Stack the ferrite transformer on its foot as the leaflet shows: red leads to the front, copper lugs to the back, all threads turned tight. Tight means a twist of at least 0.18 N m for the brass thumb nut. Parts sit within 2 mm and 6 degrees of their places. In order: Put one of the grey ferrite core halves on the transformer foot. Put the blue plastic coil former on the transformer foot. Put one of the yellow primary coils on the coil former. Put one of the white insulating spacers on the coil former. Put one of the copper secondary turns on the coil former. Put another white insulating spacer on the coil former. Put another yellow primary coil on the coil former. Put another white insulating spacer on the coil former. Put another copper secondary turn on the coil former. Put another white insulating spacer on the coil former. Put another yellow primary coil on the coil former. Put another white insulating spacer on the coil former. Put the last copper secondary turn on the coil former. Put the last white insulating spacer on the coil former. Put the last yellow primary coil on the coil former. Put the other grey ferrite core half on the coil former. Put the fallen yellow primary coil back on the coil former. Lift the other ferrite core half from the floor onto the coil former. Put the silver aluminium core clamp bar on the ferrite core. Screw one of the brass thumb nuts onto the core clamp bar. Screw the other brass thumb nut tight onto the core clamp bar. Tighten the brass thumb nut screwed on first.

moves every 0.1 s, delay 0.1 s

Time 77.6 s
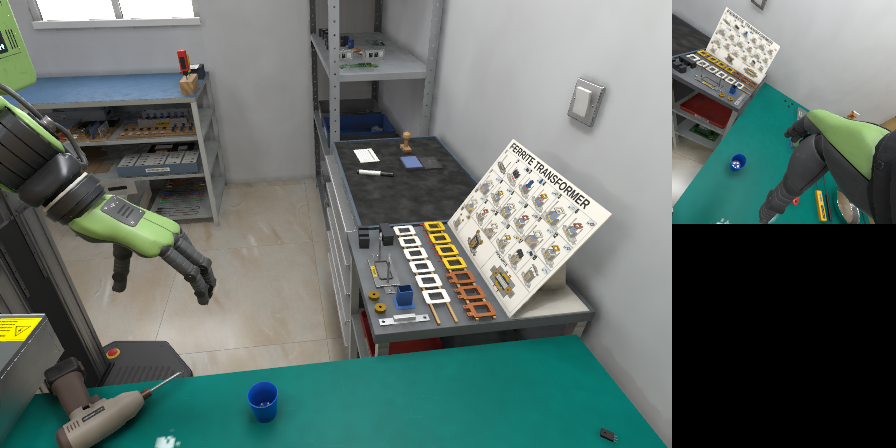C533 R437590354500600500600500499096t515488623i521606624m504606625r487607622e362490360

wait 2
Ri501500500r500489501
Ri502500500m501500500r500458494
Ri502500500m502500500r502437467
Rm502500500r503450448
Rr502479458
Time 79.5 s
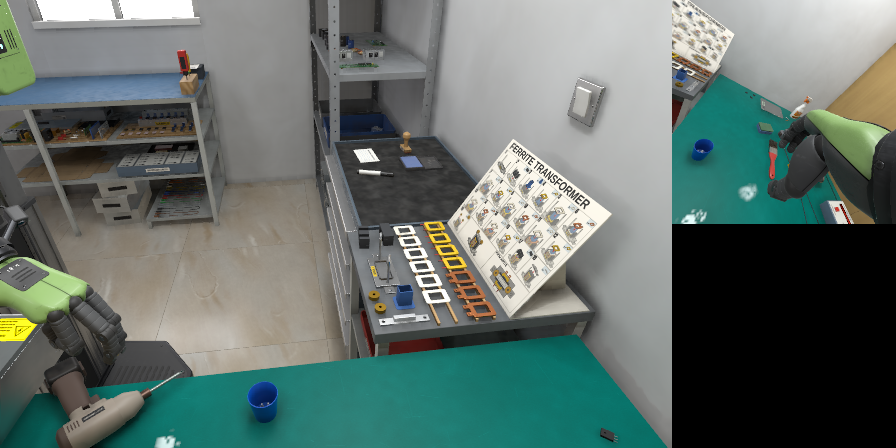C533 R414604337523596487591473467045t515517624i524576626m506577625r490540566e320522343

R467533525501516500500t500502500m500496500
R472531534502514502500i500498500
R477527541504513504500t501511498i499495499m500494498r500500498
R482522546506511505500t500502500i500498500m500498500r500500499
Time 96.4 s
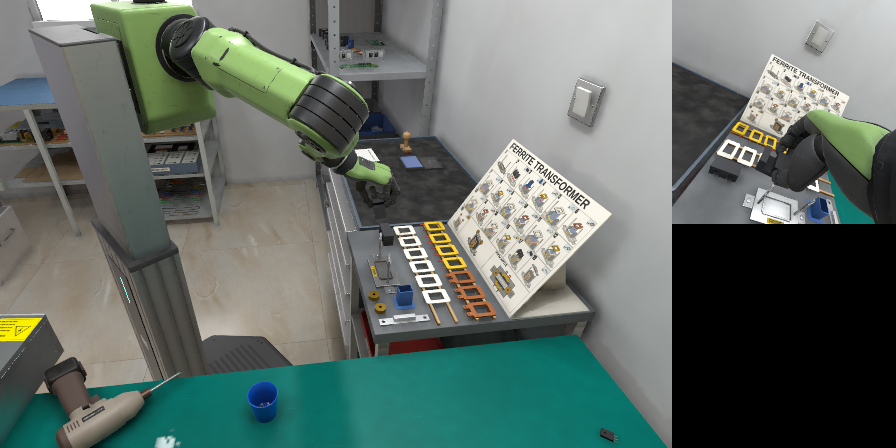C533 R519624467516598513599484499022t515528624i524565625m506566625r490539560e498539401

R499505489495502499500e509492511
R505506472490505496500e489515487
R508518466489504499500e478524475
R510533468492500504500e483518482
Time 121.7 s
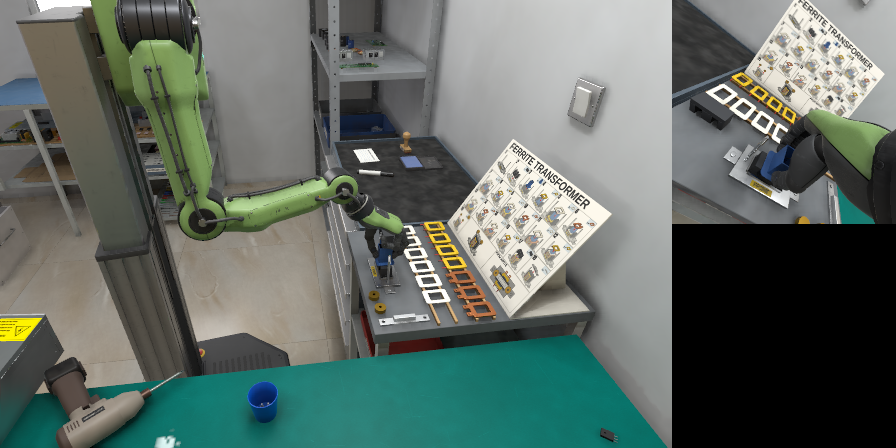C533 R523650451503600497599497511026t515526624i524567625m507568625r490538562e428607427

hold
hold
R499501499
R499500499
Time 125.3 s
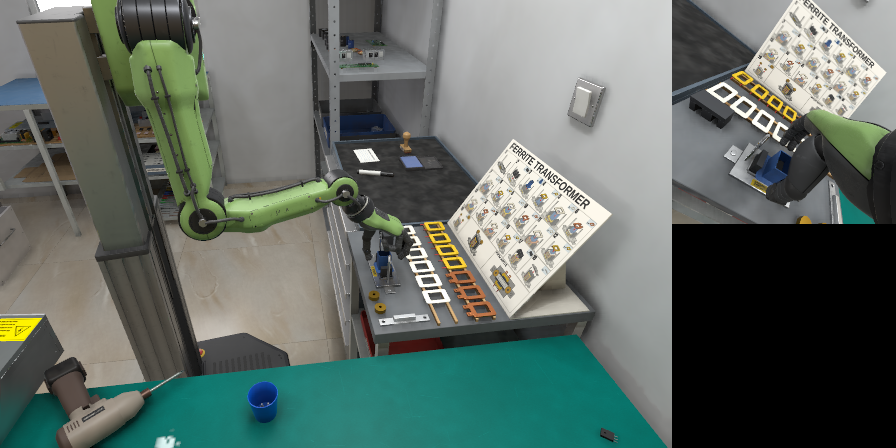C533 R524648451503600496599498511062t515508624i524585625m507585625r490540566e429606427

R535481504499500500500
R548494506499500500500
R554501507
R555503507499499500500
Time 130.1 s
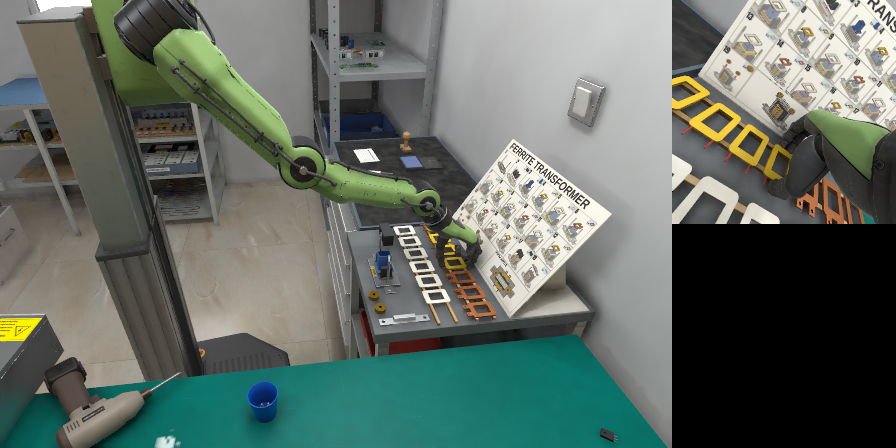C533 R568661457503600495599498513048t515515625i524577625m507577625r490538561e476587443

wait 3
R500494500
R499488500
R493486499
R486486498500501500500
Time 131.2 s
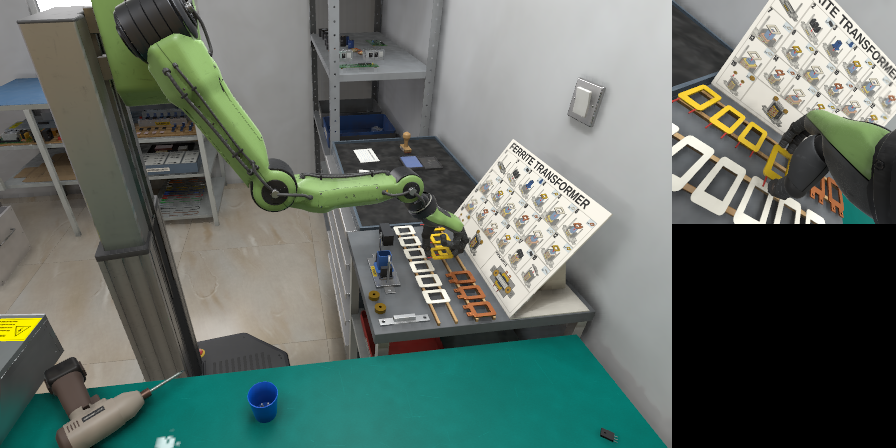C533 R554651455503600494599498512048t515515625i524577625m507577625r490538561e457599436

R447485494
R447486494
R451489494
R457494495
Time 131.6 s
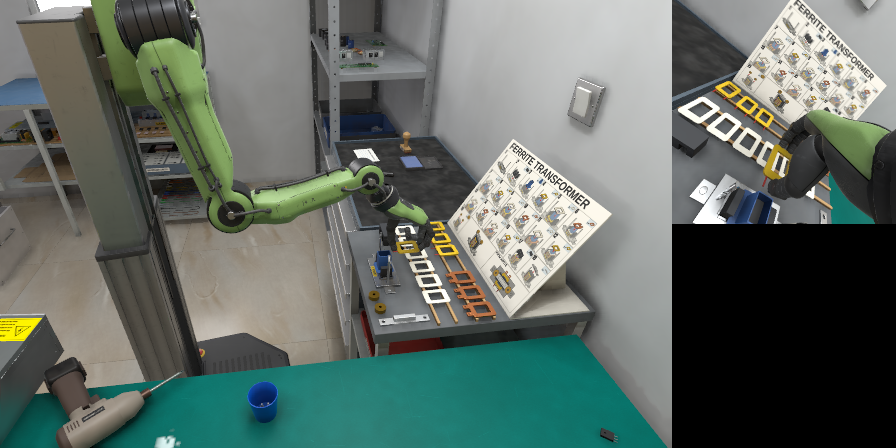C533 R531644452503600494599497512048t515515625i524577625m507577625r490538561e436606429

R471502497500499501500
R486507499
R496507500
R498505501
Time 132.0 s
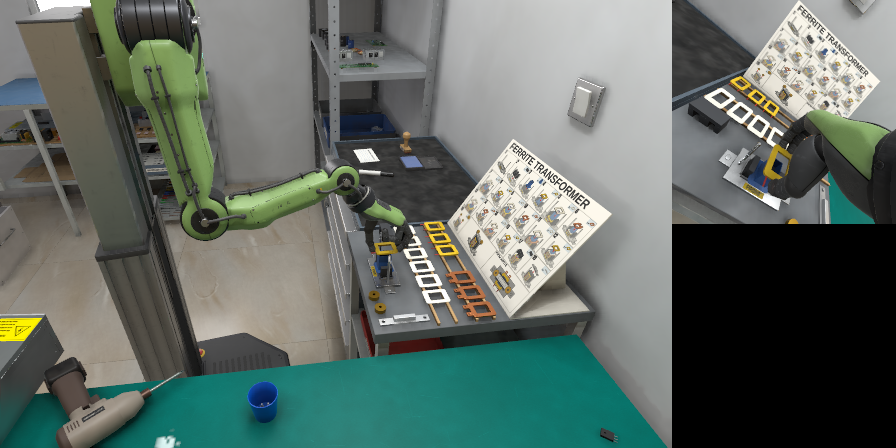C533 R523646451503600494599498512048t515515625i524577625m507577625r490538561e429606427

hold
R499501500
hold
R500500500
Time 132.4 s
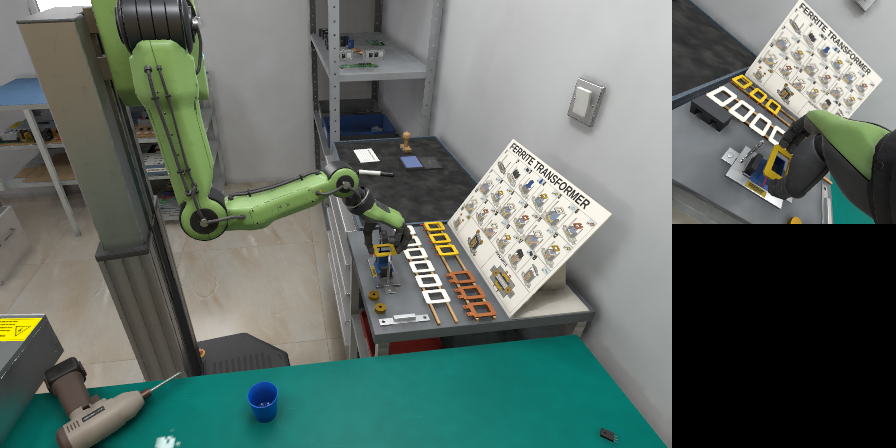C533 R523647451503600495599498512048t515515625i524577625m507577625r490538561e428606427

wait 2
R501501500
R501503500
R501503500
R500504501
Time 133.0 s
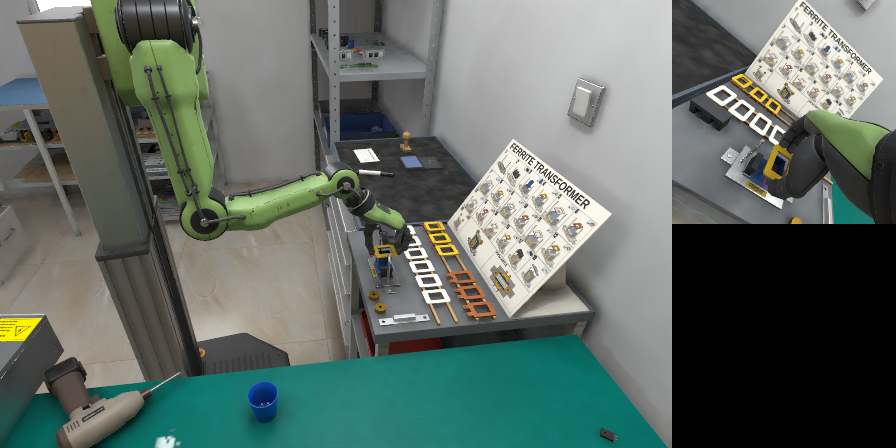C533 R523647451503600494599498512048t515515625i524577625m507577625r490538561e428606427

R500507501500500501500
R499510500
R500514500
R500519500
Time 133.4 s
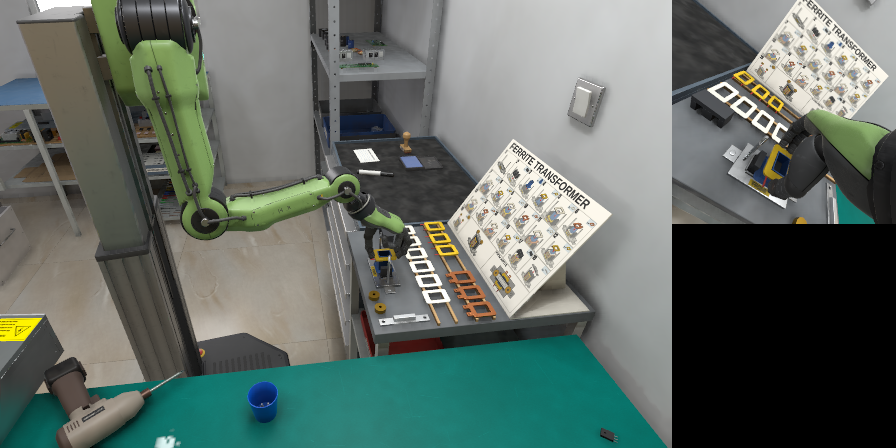C533 R523652451502600495599499513048t515515625i524577625m507577625r490538561e428607427

R500519500501500500500
R500516500
R499510500
hold
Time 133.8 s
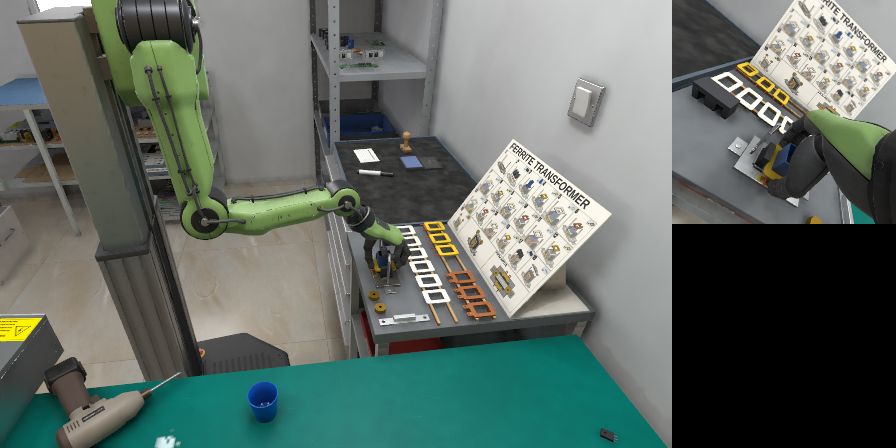C533 R523659451502600496599499513048t515515625i524577625m507577625r490538561e428607428

hold
hold
Rt500506500i500497500m500497500
Rt499500500i500499500m500499500
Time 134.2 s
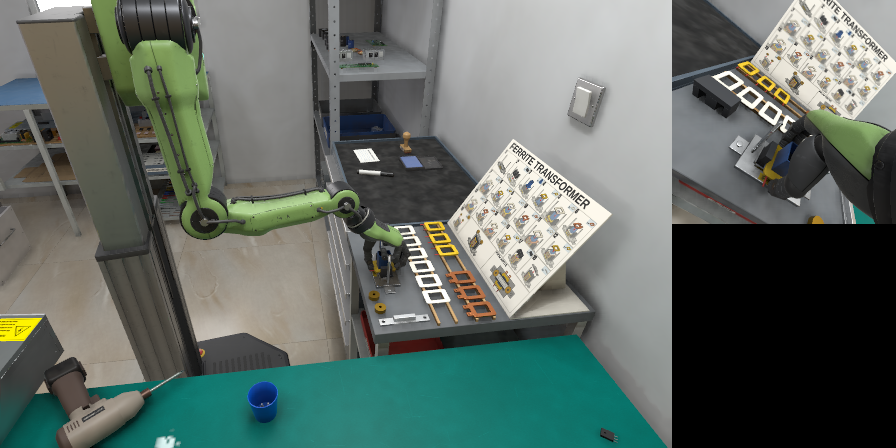C533 R523659451502600496599499513048t515514625i524577625m507577626r490538561e428607428

Rt500499500i500502500m500502500
Rt500498500i500503500m500503500
Rt500497500i500504500m500504500
Rt500493500i500508500m500508500r500500501
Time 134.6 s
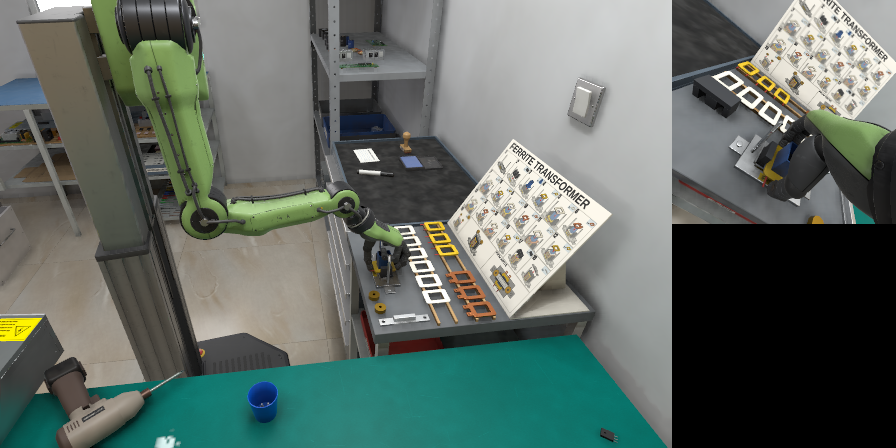C533 R523659451502600496599499513054t515512625i524580626m507580626r490538561e428607428

Rr500501503
Rr500502504
Rt500499500
hold
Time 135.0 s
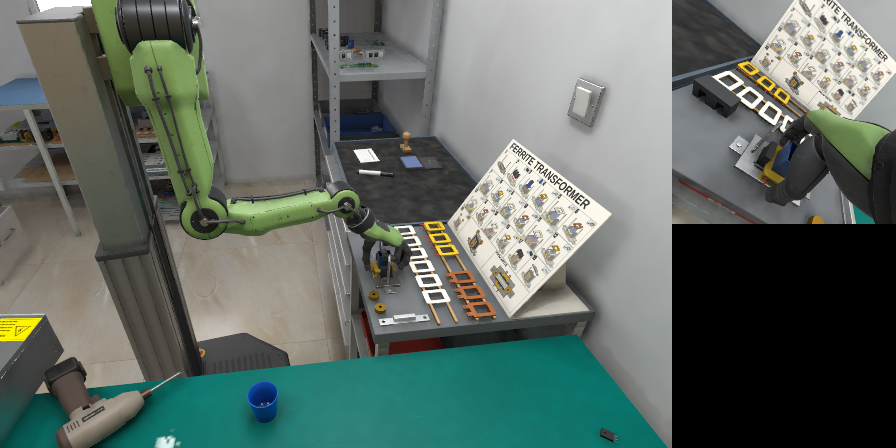C533 R523659451502600496599499513066t515506625i524587626m507587626r490540565e428607428

R500495500
R500486500
R500474499500502501500
R499462498501505502500
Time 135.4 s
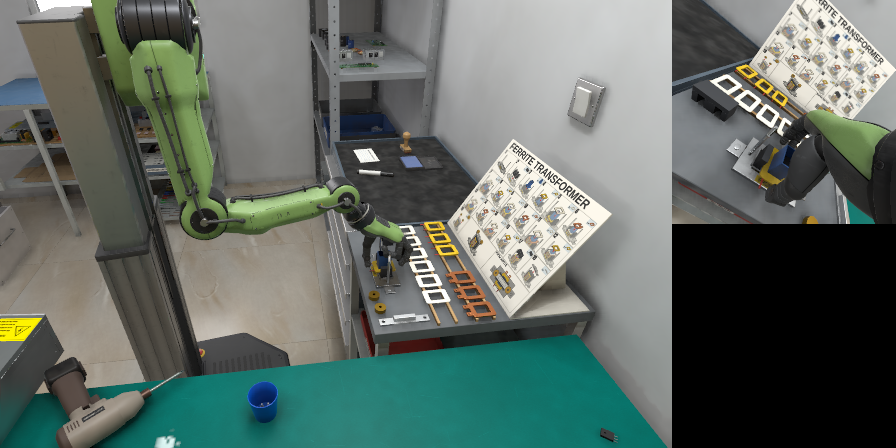C533 R523655451501600495599499512066t515506625i524587626m507587626r490540565e428607428

R494457491501508503500
R487460479499510503500
R479472467498512502500
R473487459497513501500
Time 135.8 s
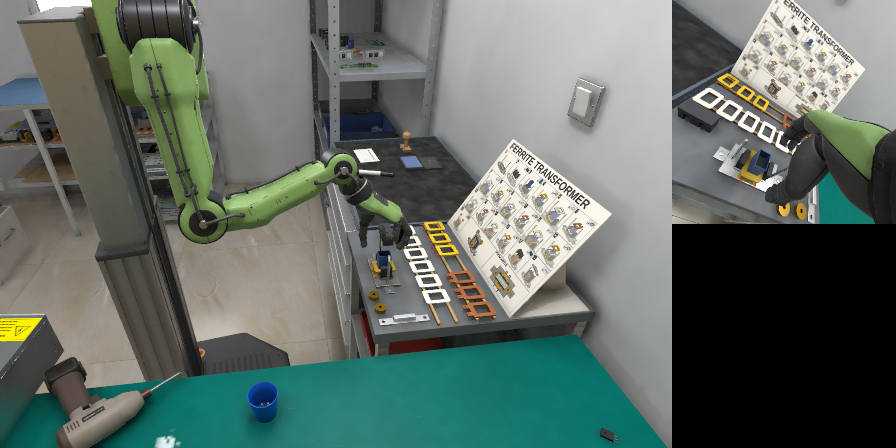C533 R518637443497600495600502497066t515506625i524587626m507587626r490540566e428605419

R470498455496512501500
R470501454496511500500
R470501454496510499500
R470501454496508498500
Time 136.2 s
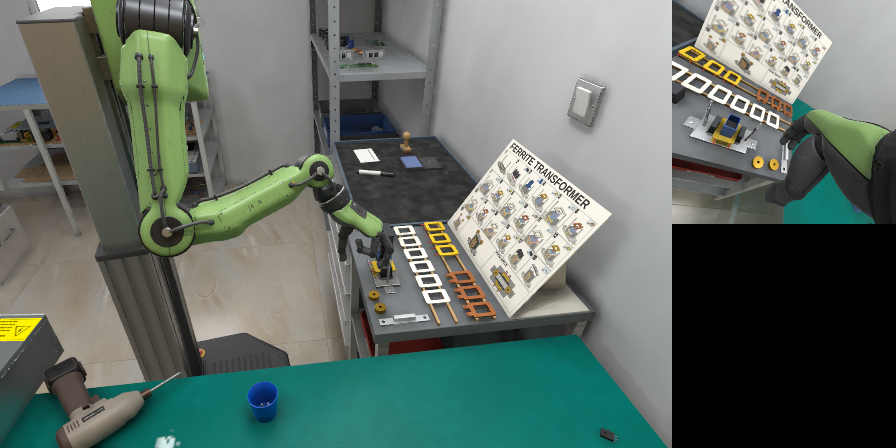C533 R504636423497599490598501480066t515506625i524587626m507587626r490540566e417596397

R470502455496506498500
R472501457497504498500
R476501464498503499500
R483501474
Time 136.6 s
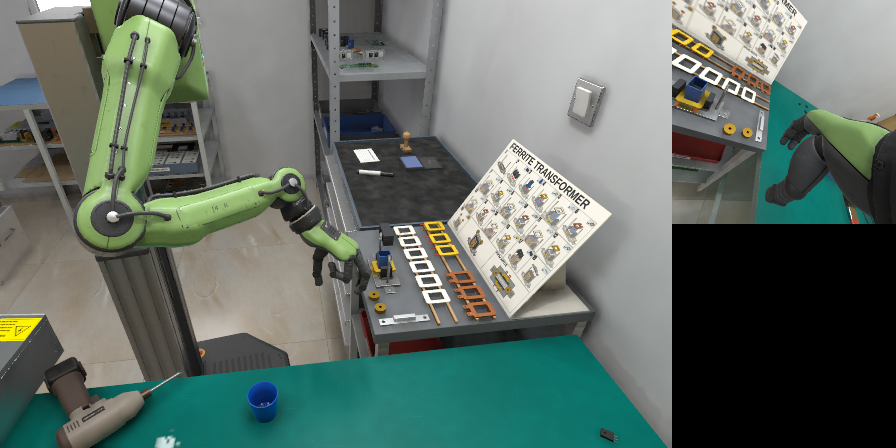C533 R492637404499599486596498473066t515506625i524587626m507587626r490540566e411575373

R491500486500501500500
R496500495
hold
hold
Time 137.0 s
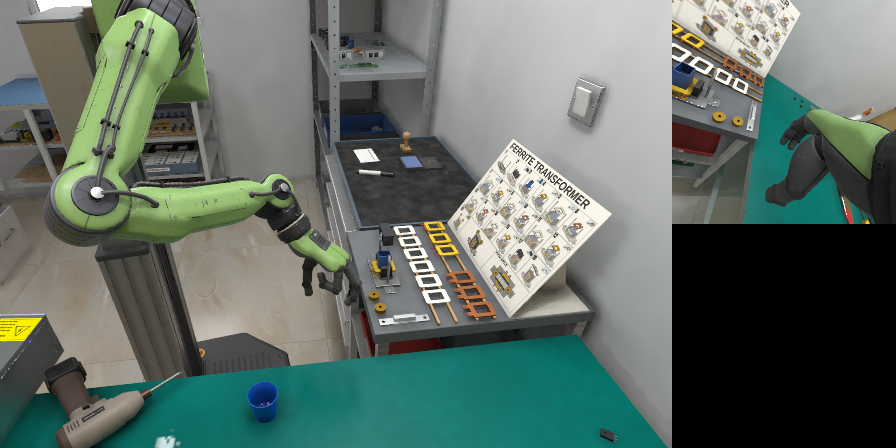C533 R490637401498599486596498472066t515506625i524587626m507587626r490540566e412568367

hold
B500500502
B500500511
B500500524
B500500537
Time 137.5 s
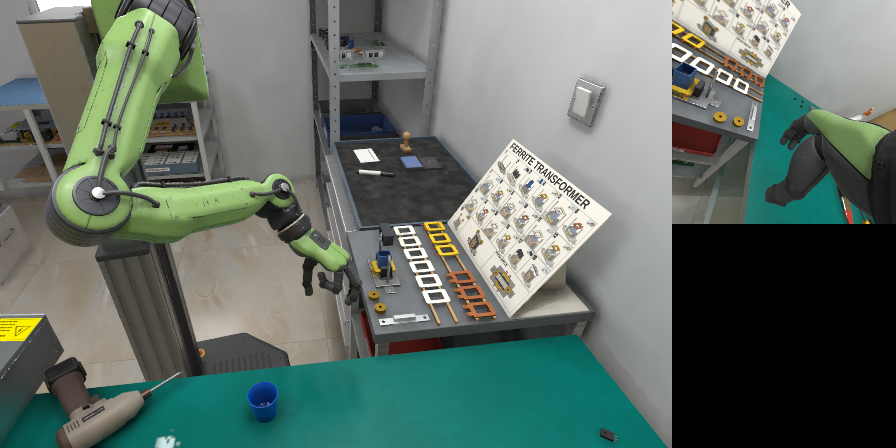C533 R491637403499599486597498474066t515506625i524587626m507587626r490540566e416568368

R501500501 B500500548
B500500557
R500500501 B500500565
R500500501 B500500571
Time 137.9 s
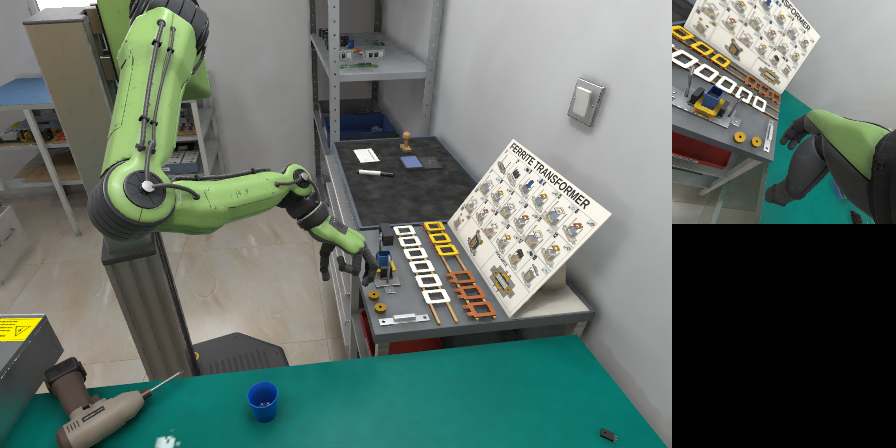C533 R502637419501599486599498489066t515506625i524587626m507587626r490540566e433568374

B500500575
R500500501 B500500577
B500500576
B500500574
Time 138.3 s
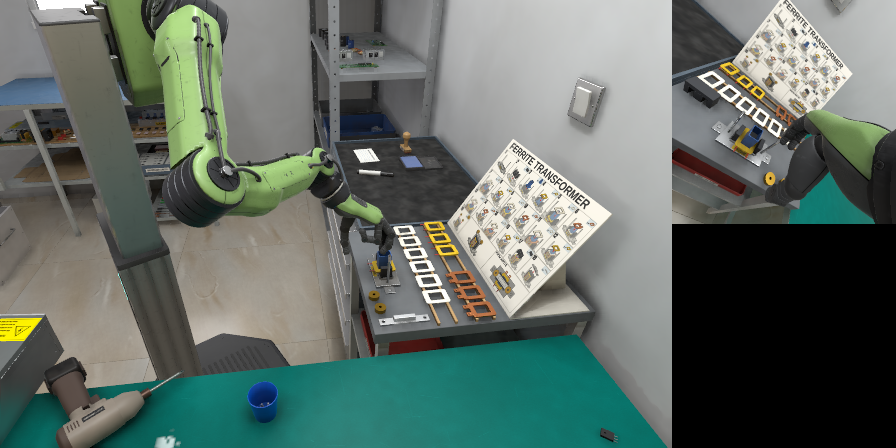C533 R512637445504599487599498512066t515506625i524587626m507587626r490540566e455569386

B500500570
B500500563
B500500554
B500500544
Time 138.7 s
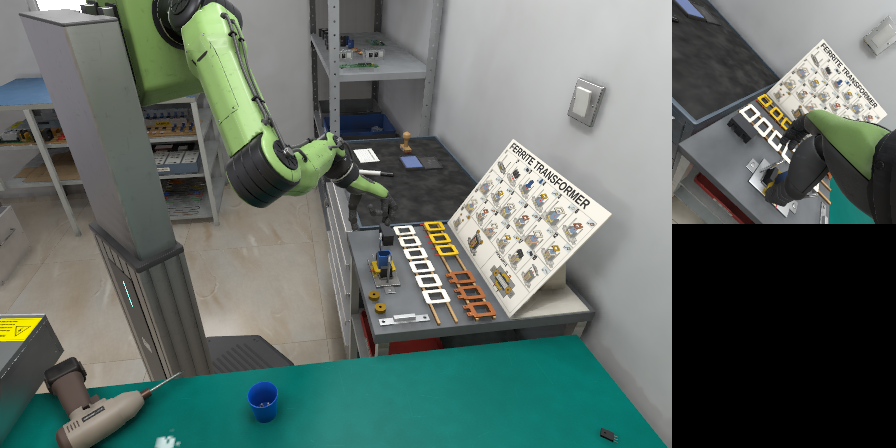C533 R515637470506599488595498531066t515506625i524587626m507587626r490540566e471569400

B500500533
R500499499 B500500520
B500500508
R500500498
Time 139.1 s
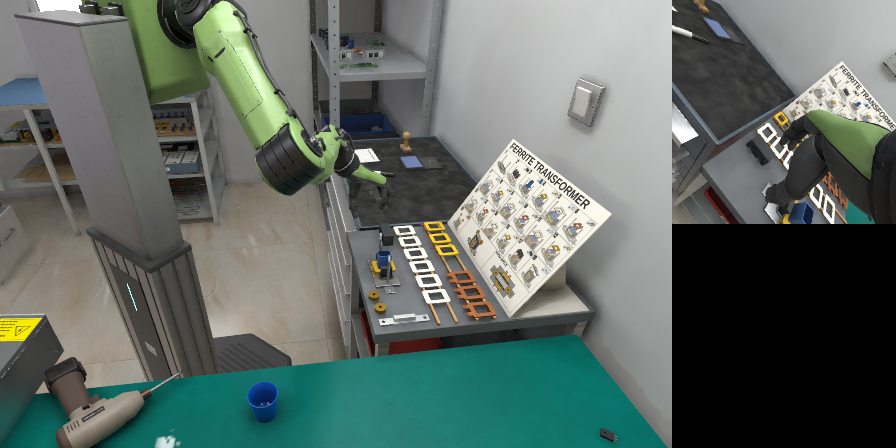C533 R516637480508599488592498540066t515506625i524587626m507587626r490540566e476568405

hold
hold
hold
R500491500500501499500t500502500i500497500m500497500
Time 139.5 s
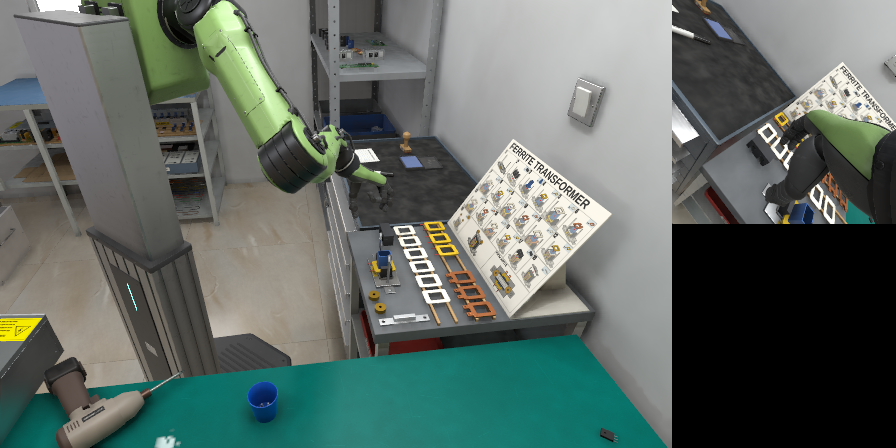C533 R516637480508599488592498540066t515506625i524587626m507587626r490540566e477568405

R501484497500501498500t500503500i500498500m500498500
R504485492501501498500t501512500i499494500m500493499r500500498
R508490487501502499500t500501500i500499500m500499500r500500501
R512497482500502501500t501510499i499494500m500495499r500500499
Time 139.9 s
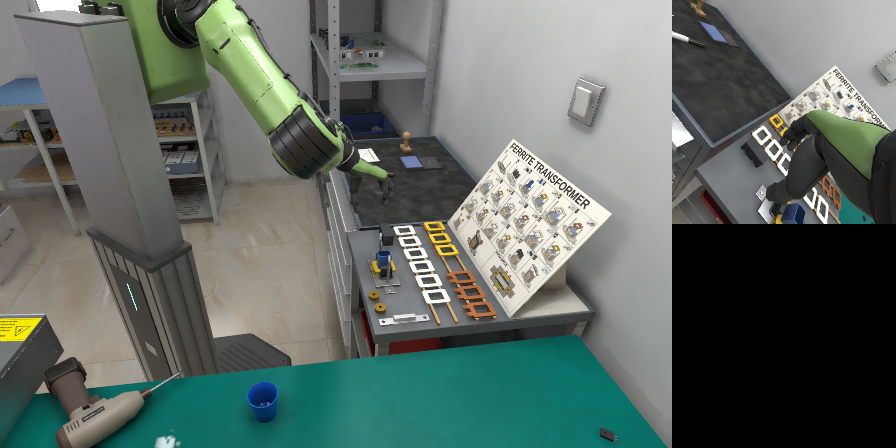C533 R517631477509599489592495538055t515513625i524583626m507582625r490540565e488553404

R514505478499503502500t500496499i500502500m500502500r500500501
R518513472498506503500r500500501
R523517465497508502500
R526519461496509501500
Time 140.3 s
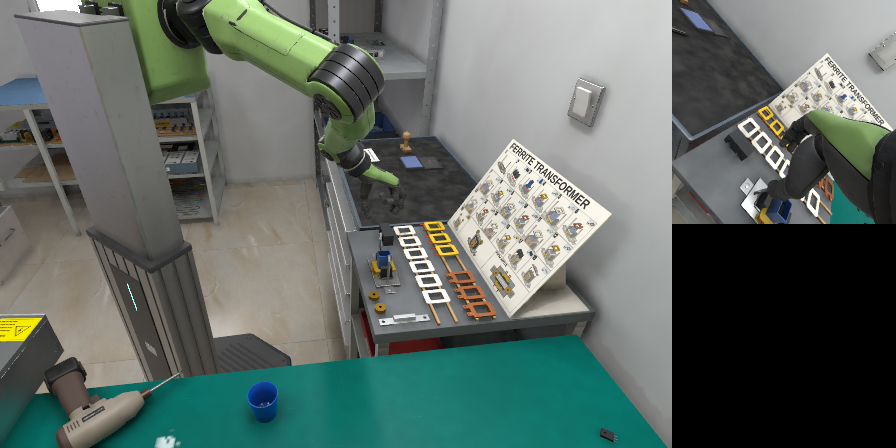C533 R524634467506599487595499532058t515511624i523584626m507583625r490540566e503534412

R526520459497509500500
R526520458499508501500
R526520457500507501500
R527520458501506500500
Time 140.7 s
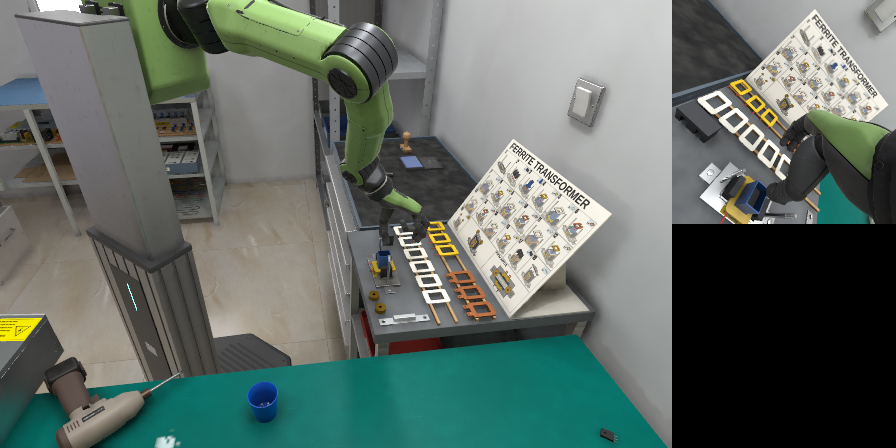C533 R536643449502599484598501520059t515510624i524584626m507584625r490540566e502534412

R526520458502505500500
R524518461503504499500
R522516466502503498500
R515512477501502498500
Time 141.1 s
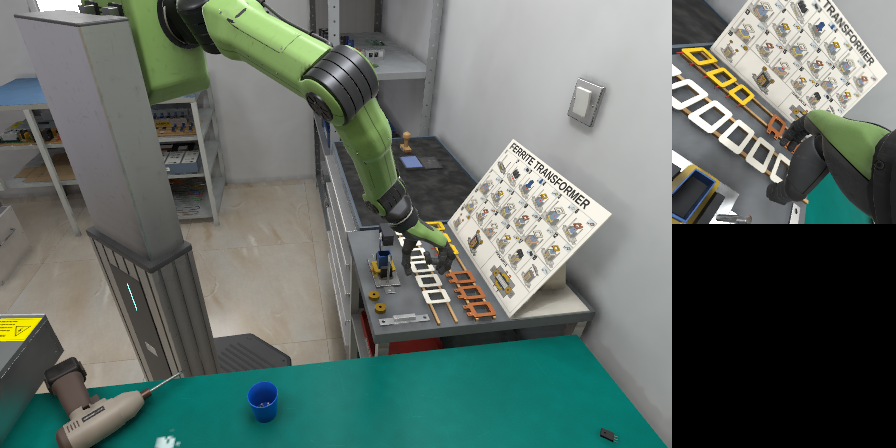C533 R545651433501599486599501513059t515510624i524584626m507584625r490540566e495541405

R509508487
R506504494
R503502497500500499500
hold
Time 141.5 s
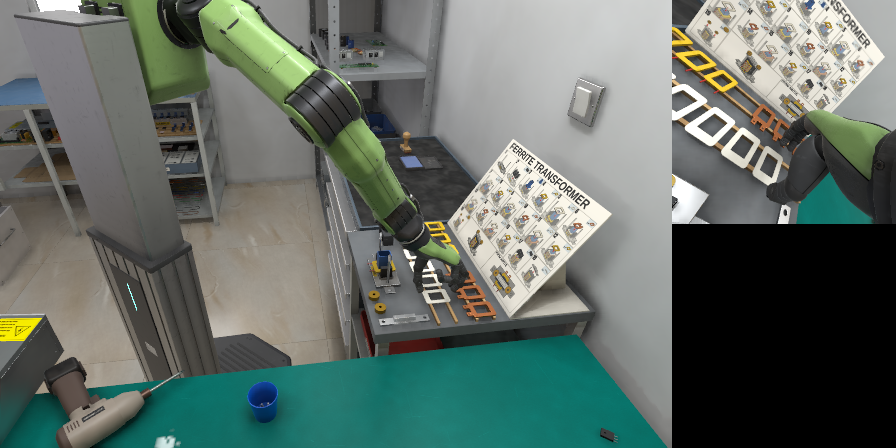C533 R550655425503599488599498512059t515510624i524584626m507584625r490540566e489548403

hold
hold
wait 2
R500500501
hold
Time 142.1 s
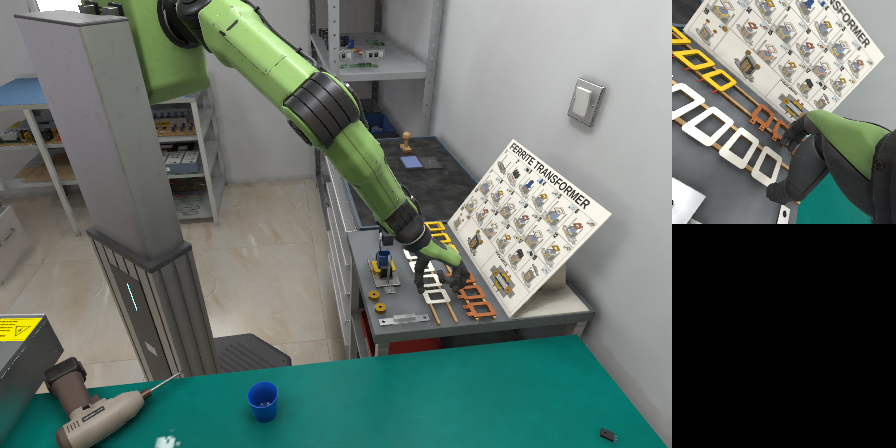C533 R550655426503599488599498512059t515510624i524584626m507584625r490540566e489548403

R500500501
hold
hold
R500504502504500501500
R500508503508500501500
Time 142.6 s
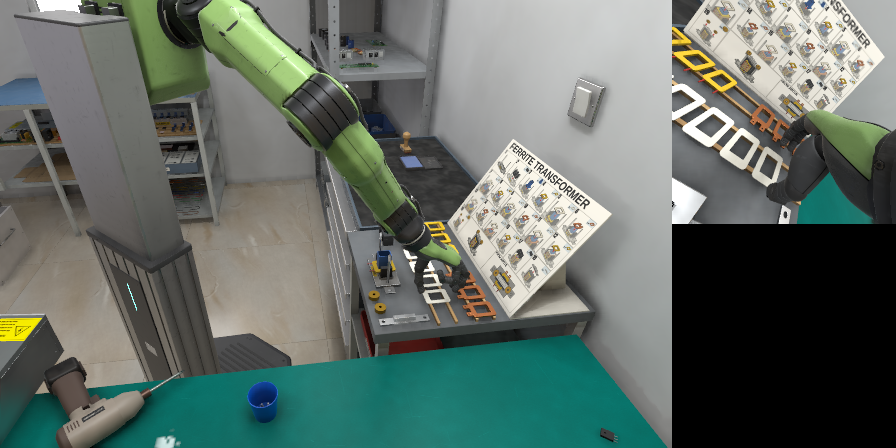C533 R550656426503599490599498512059t515510624i524584626m507584625r490540566e488549403

R500511502508500501500
R500513500508499501500
R500511499508499500500
R500508499506500500500
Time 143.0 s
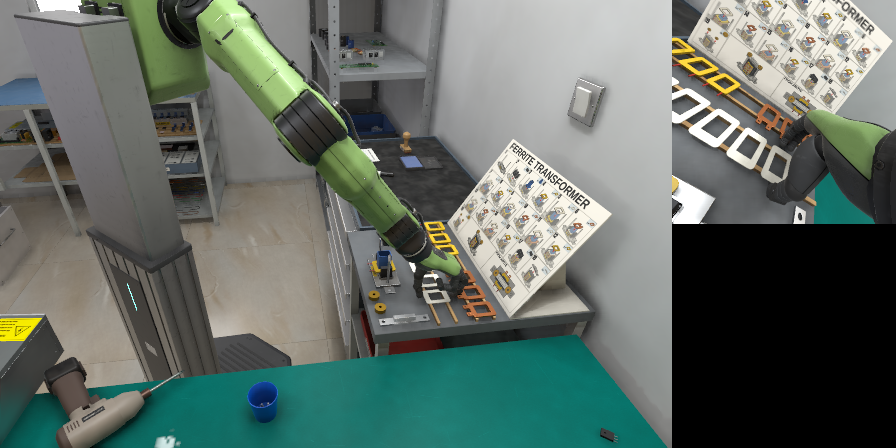C533 R550661427501600502599498512059t515510624i524584626m507584625r490540566e484556402

R500504500503500500500
hold
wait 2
Rt500507500i500495500m500495500
hold
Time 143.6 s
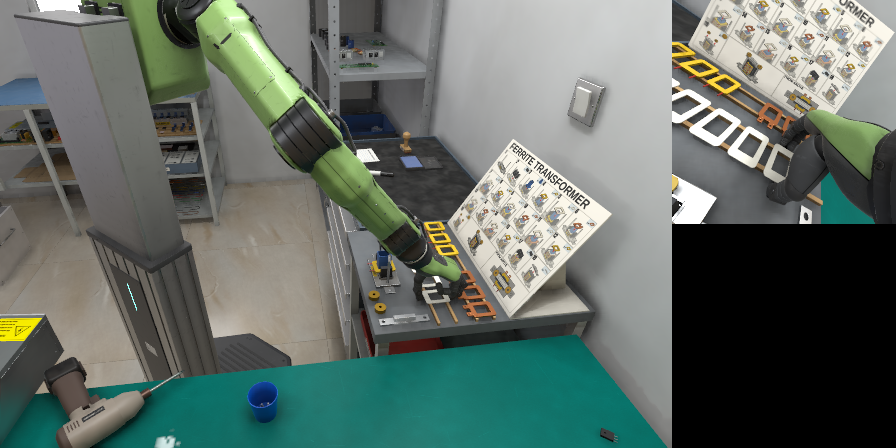C533 R550662427501600505599498512059t515510624i524584626m507584625r490540566e483558403

Ri500495500m500495500
Rt500502500i500499500m500499500
Rt500507500i500498500m500498500r500500498
Rt500510499i500497499m500496499r500500497
Rr500500497
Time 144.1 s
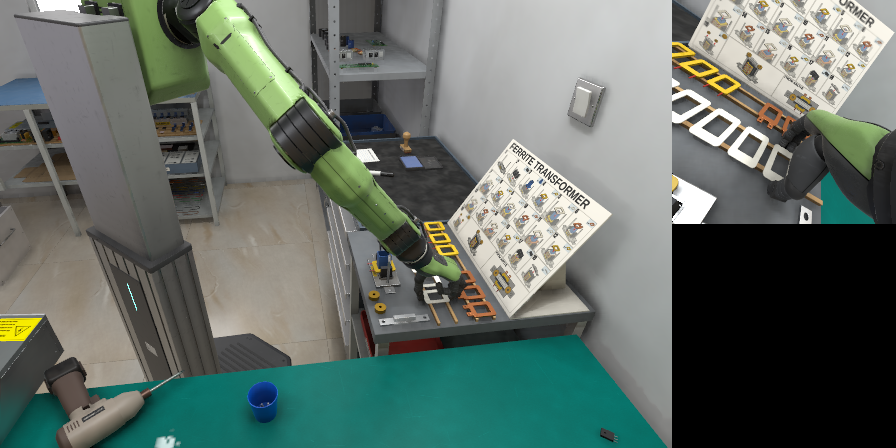C533 R550662427501600505599498512053t515514624i524581625m507581625r490540564e483558403

Ri500495500m499495499r500500497
Rr500500497
Rr500500497
Rm500495499r500500497
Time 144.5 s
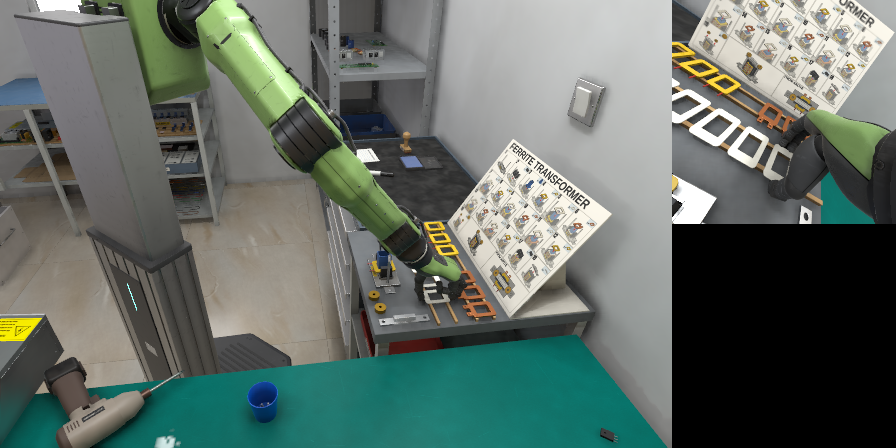C533 R550662427501600505599498512052t515514624i524581626m506581625r490540561e483558403

Rr500499500
hold
hold
Rr500499501
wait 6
R501494500500501501500
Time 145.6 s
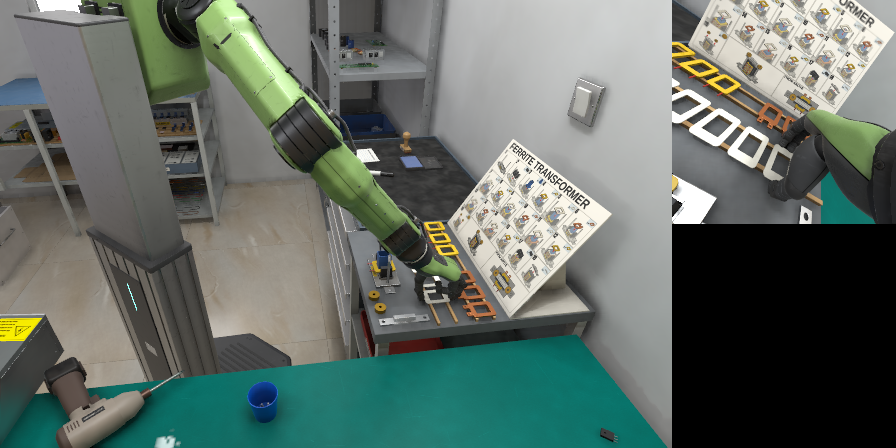C533 R550662427501600505599498512052t515514624i524581626m506581625r490538561e483558403

R500487502499501502500
R497483508496501502500
R493481515494502502500
R488480522493503500500
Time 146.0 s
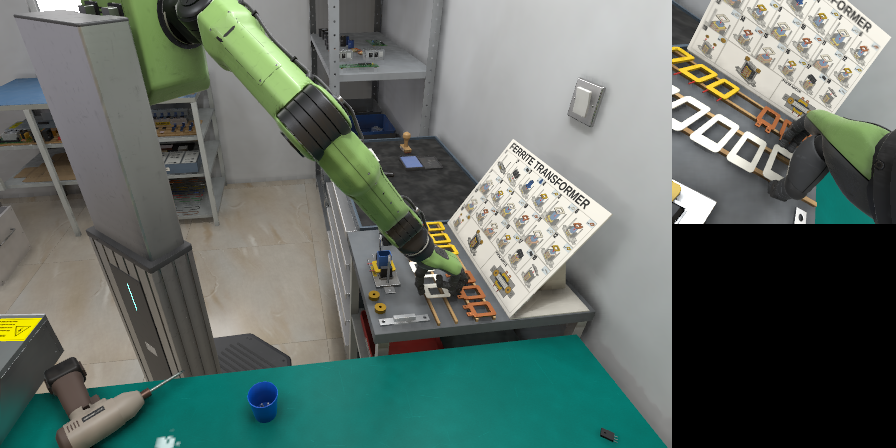C533 R550656429499600501599501510052t515514624i524581626m506581625r490538561e489547403

R485480526492503498500
R483480528493502497500
R484481527494500497500
R487484521
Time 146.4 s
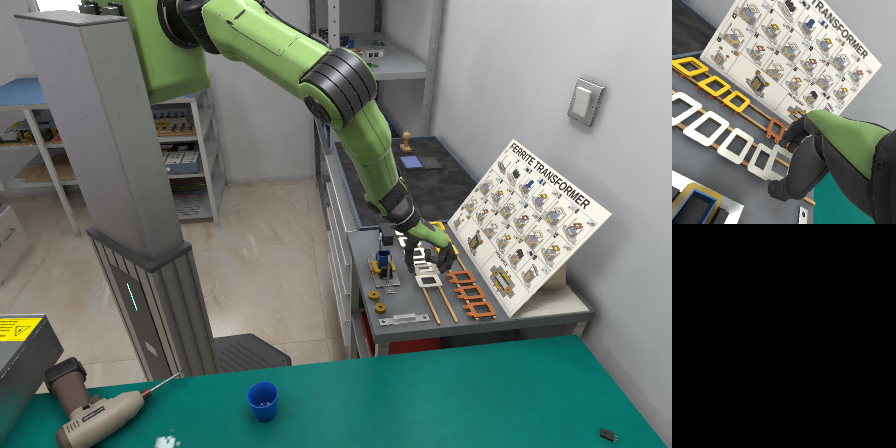C533 R544648440502600491600498507052t515514624i524581626m506581625r490538561e498538408

R490489514498500499500
R495495507
hold
hold
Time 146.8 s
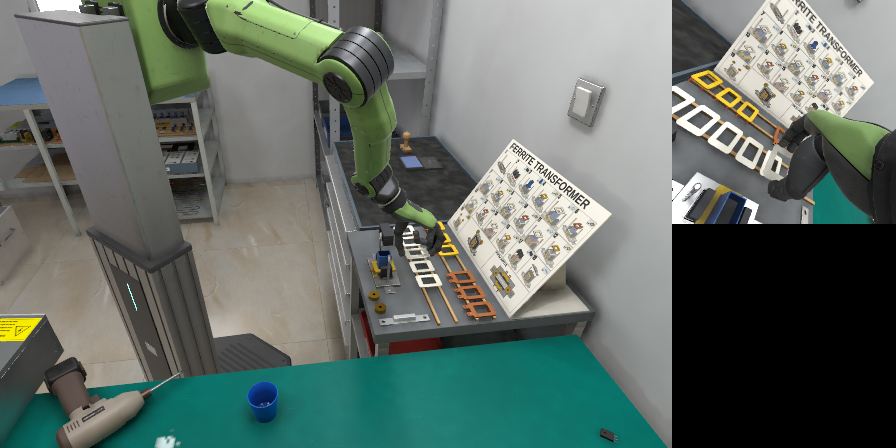C533 R541644445504599488600497507052t515514624i524581626m506581625r490538561e502534412

hold
hold
B500500495
B500500481
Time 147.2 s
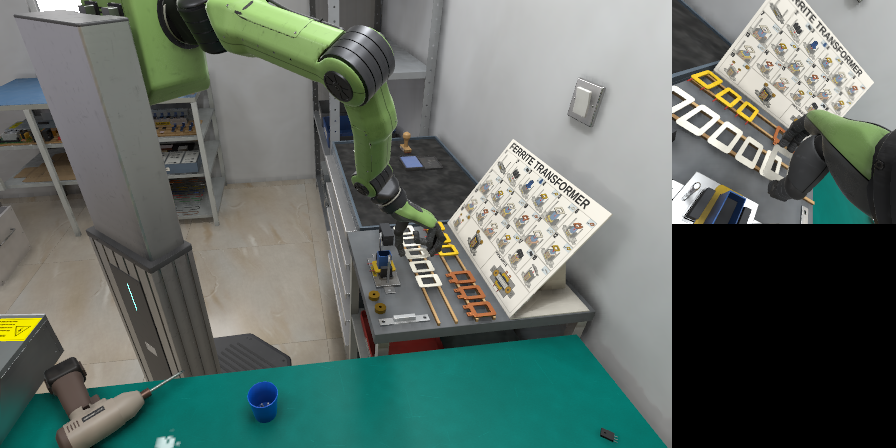C533 R541644445504599488600497507052t515514624i524581626m506581625r490538561e502534411

B500500464
R499500498 B500500453
B500500453
B500500465
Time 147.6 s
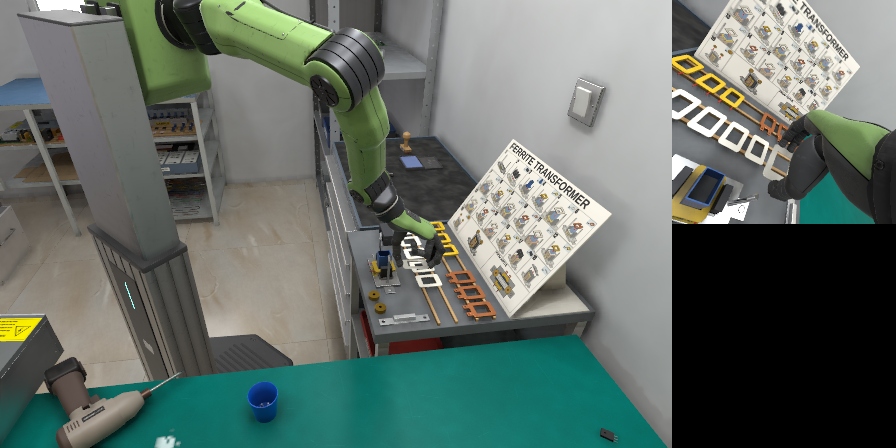C533 R536644428502599487600497496052t515514624i524581626m506581625r490538561e493534398

B500500484
R501499503
hold
hold
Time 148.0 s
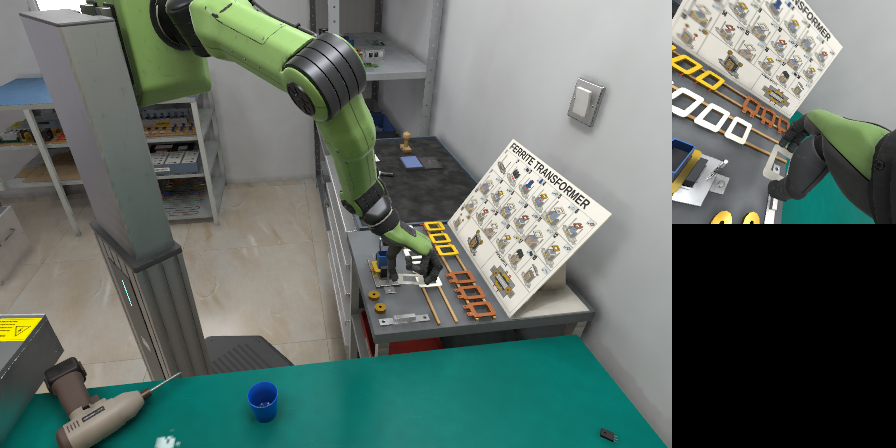C533 R534644422502599488600497491052t515514624i524581626m506581625r490538561e491534395

hold
hold
R499498500499500500500
R499496501498501499500
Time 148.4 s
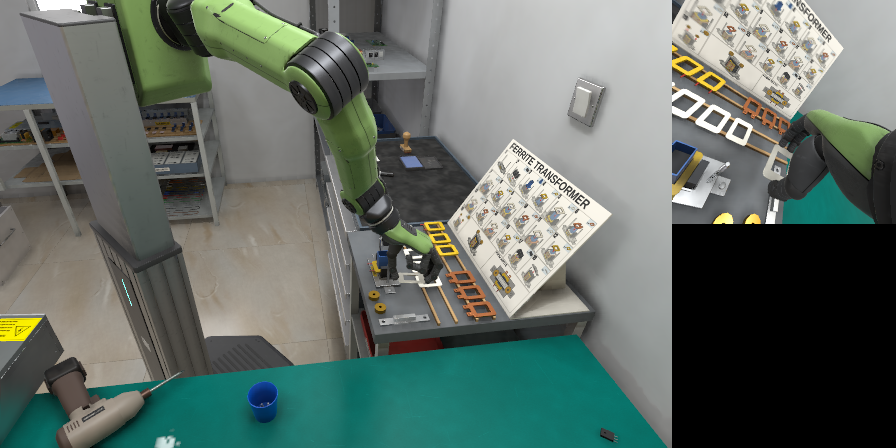C533 R534644422502599487600497492052t515514624i524581626m506581625r490538561e492533396

R500492503496502497500
R499489503495502496500
R495486509495501495500e508495507
R492484518497500495500e504498504
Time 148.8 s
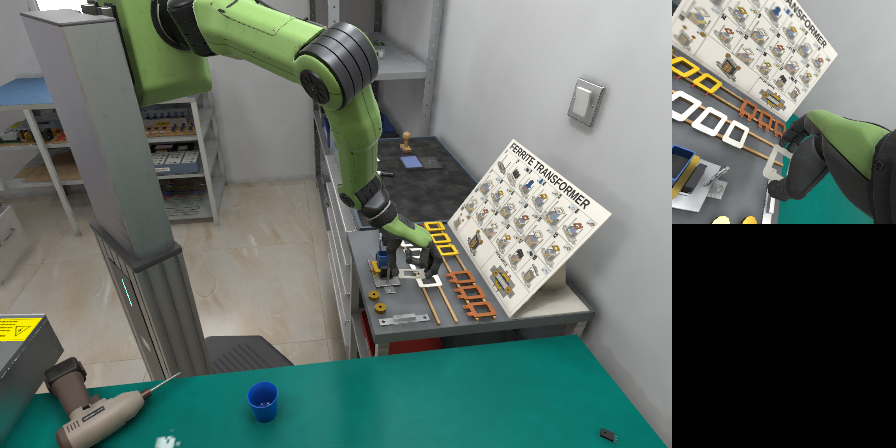C533 R534640423506598481599492490052t515514624i524581626m506581625r490538561e496530400

R488488529502497499500e506496506
R486494538507493504500e504497504
R485501542512490508500e493505493
R486505539514489509500
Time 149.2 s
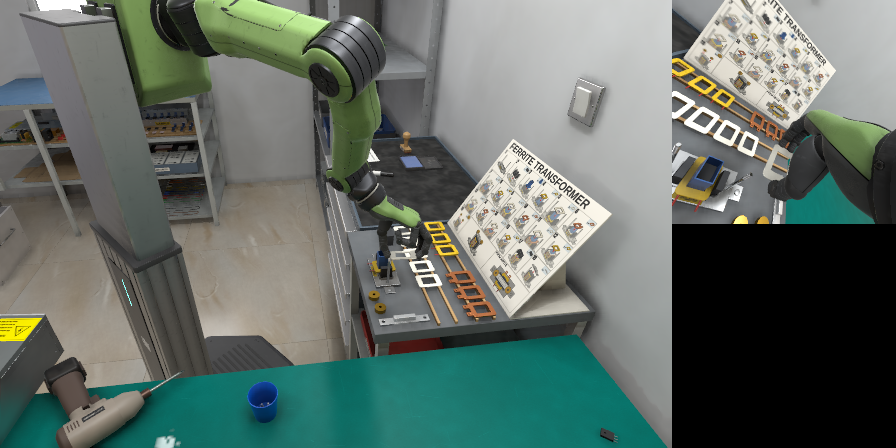C533 R529636437506599487600493496052t515514624i524581626m506581625r490538561e496530400

R489508529512490506500
R492512520509492502500
R495516514507495499500
R497519511505496499500
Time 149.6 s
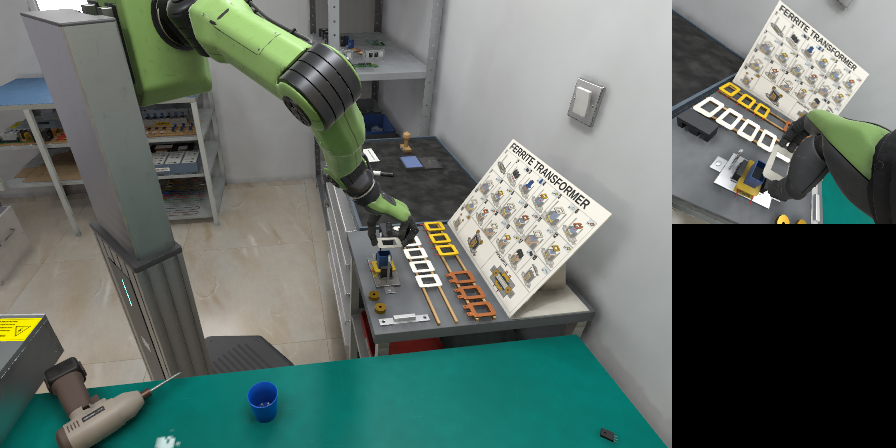C533 R524640449500600503600500509052t515514624i524581626m506581625r490538561e481545391

R499517507
R500512504501499499500
R501507502
R501504500501500500500
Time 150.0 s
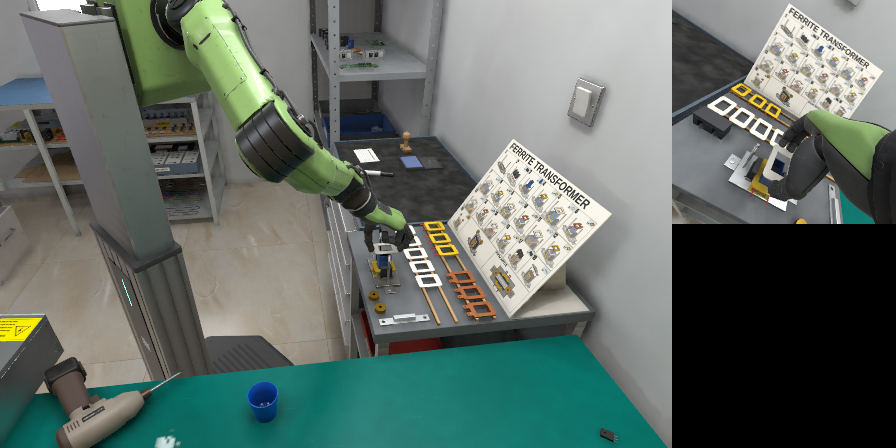C533 R523646451501600506599498512052t515514624i524581626m506581625r490538561e471557390

hold
hold
hold
hold
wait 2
